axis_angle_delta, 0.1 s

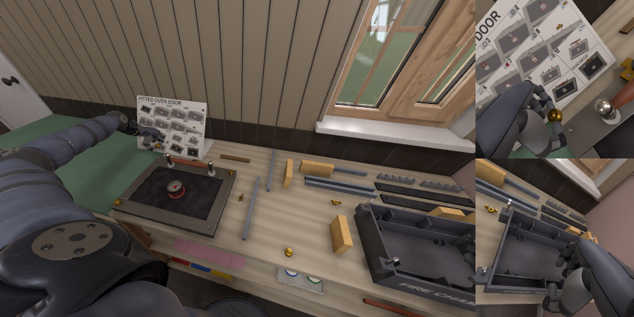R 440 -361 182, 0 0 -100, 99 -16 0, 18, tips 17 24 106, 17 70 107, 7 44 74, -10 40 66, -21 39 60. L 489 686 106, 0 0 -100, -100 -7 0, 11, tips 18 -29 106, 18 -64 108, 7 -45 63, -10 -42 56, -22 -41 51. Base. Head 28 42. Camera 124 39 596, 66 35 -67, 47 -88 0

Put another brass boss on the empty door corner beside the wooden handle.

right position: 0.0 0.0 0.0; gripper: 1.8; thumb: 0.0 0.0 0.0; index: 0.0 0.0 0.0; middle: 0.0 0.0 0.0; ring: 0.0 0.0 0.0; little: 0.0 0.0 0.0
left position: -0.7 1.4 -3.6; rotation: 0.83 0.34 -0.44 0.2; gripper: 0.0; thumb: 0.0 -0.4 -0.2; index: 0.1 0.6 -0.2; middle: 0.0 0.1 0.1; ring: 0.0 0.0 0.0; little: 0.0 0.0 0.0
base: 0.0 0.0 0.0
head: -0.1 0.0
